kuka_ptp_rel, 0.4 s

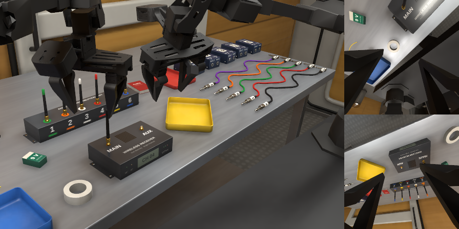R joints 71 34 45 -18 96 68, 294 7 1035, 31 -4 -95, 0 100 -4, 66. L joints 48 10 83 2 87 170, 326 161 1025, -3 -2 -100, -85 -53 4, 66. Camera -161 445 1305, 63 -63 -46, -69 -72 5

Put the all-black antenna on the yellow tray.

R: PTP_REL {A1 4.15, A2 8.60, A3 -1.71, A4 -13.97, A5 -11.13, A6 6.40}
L: PTP_REL {A1 0.19, A2 -11.77, A3 7.99, A4 0.18, A5 3.56, A6 -0.08}
